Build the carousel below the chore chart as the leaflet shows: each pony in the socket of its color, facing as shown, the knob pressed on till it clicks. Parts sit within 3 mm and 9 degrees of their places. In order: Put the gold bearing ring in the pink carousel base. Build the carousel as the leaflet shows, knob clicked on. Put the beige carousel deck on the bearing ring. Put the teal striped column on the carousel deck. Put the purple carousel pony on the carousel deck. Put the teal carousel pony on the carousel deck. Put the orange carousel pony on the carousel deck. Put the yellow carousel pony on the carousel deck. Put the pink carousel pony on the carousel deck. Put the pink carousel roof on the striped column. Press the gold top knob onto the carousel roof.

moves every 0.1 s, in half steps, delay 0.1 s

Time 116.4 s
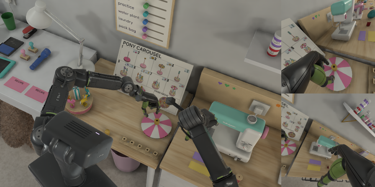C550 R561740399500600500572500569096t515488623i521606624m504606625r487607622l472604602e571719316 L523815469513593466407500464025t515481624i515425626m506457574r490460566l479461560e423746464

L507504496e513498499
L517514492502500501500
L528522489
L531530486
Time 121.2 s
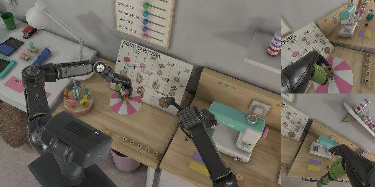C550 R561740400500600500572500569096t515488623i521606624m504606625r487607622l472604602e572719316 L486796484514594467407500463013t515474624i515437626m507455563r490458556l478459551e390740459

L400436539
L402434539
L402436539
L412442534499502502500
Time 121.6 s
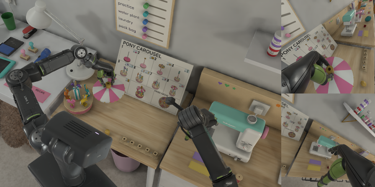C550 R560740400500600500572500569096t515488623i521606624m504606625r487607622l472604602e572719316 L464783493514593467407500463013t515474624i515437626m507455563r490458556l478459551e378740452

L428450528
L449464521
L468476512
L484486504500500500500
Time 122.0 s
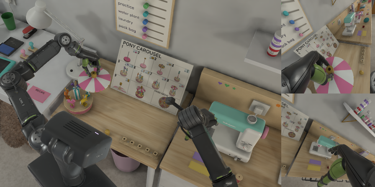C550 R560740400500600500572500569096t515488623i521606624m504606625r487607622l472604602e572719316 L448773499513593467407500464013t515474624i515437626m507455563r490458556l478459551e374739450

hold
Lt502488497r499499499
L501496498
L499496498
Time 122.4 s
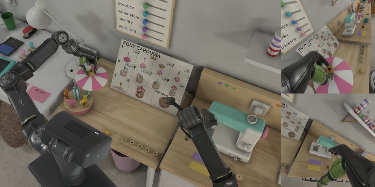C550 R561740400500600500572500569096t515488623i521606624m504606625r487607622l472604602e572719316 L446772500513593467407500464013t515473624i515437626m507455563r490458556l478459551e374739449

L486498498
L469498498
L445500497
L426502496
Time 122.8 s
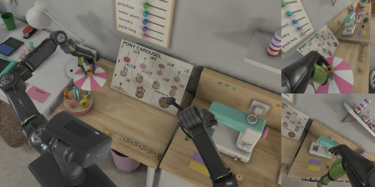C550 R561740400500600500572500569096t515488623i521606624m504606625r487607622l472604602e572719316 L441772500513593467407500464013t515473624i515437626m507455563r490457556l478458551e371740447

L422502495
L426502496
L449506496
L472510496
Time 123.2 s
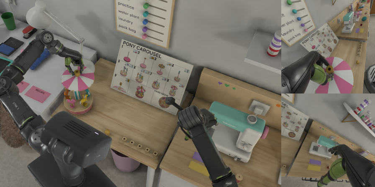C550 R560740400500600500572500569096t515488623i521606624m504606625r487607622l472604602e572719316 L426773500513593467407500463013t515473624i515437626m507455563r490457556l478458551e366741443

L490508497
hold
L501496498
hold
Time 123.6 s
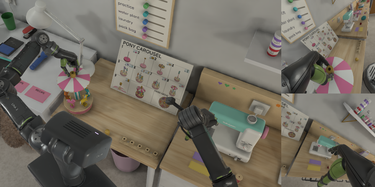C550 R561740400500600500572500569096t515488623i521606624m504606625r487607622l472604602e572719316 L423775500513593467407500464013t515473624i515437626m507455563r490457556l478458551e364742442

hold
hold
hold
L501496496
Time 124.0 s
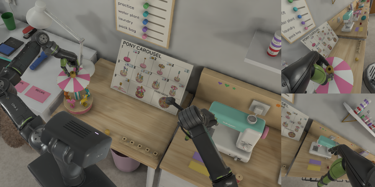C550 R561740400500600500572500569096t515488623i521606624m504606625r487607622l472604602e572719316 L423775500513593467407500464013t515473624i515437626m507455563r490457556l478458551e365741442

hold
Lt503488497
hold
hold
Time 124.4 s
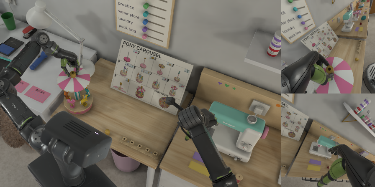C550 R561740400500600500572500569096t515488623i521606624m504606625r487607622l472604602e572719316 L423775500513593467407500464013t516473624i515437626m507455563r490457556l478458551e364742442

hold
L499498496
L499500498
L499502498
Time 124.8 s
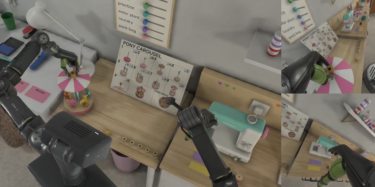C550 R561740400500600500572500569096t515488623i521606624m504606625r487607622l472604602e572719316 L423775500513593467407500463013t517473624i515437626m507455563r490457556l478458551e364742442

L501504496
L501504496
L501504498
L499504498t500488497
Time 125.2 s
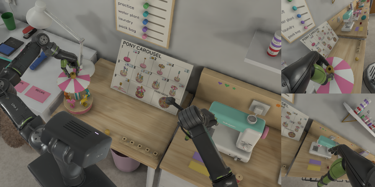C550 R561740400500600500572500569096t515488623i521606624m504606625r487607622l472604602e572719316 L423777500513593467407500464013t517473624i515437626m507455563r490457556l478458551e364742442

L501502496
hold
hold
hold
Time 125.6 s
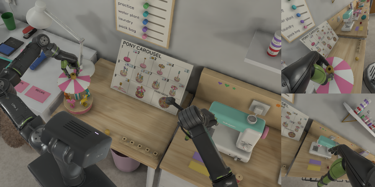C550 R561740400500600500572500569096t515488623i521606624m504606625r487607622l472604602e572719316 L423778500513593467407500464012t516473624i515436626m507455563r490457556l478458551e364742442

L499508498
L499524498
L499540498
L499546498
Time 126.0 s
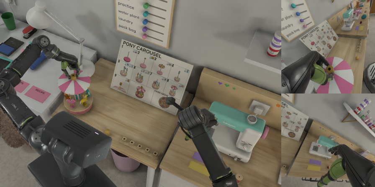C550 R561740400500600500572500569096t515488623i521606624m504606625r487607622l472604602e572719316 L423781500513593466407500464012t516473624i515436626m507455563r490457556l478458551e364742441

L499540496
L499528496
L501516496
L501508498
